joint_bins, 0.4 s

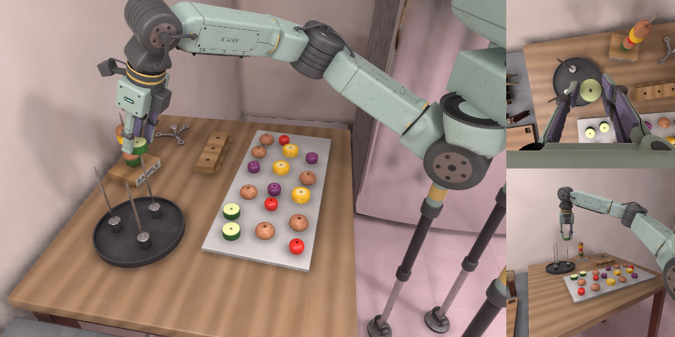R joints 49 114 -78 73 -89 96 56, 858 -131 225, 32 -19 -93, -51 -86 0, 38. Torso joints 613. Base. Camera 730 498 613, -13 -77 -62, -98 18 -2

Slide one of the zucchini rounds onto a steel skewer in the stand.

130 124 125 136 126 124 133 79 128 128 128 128
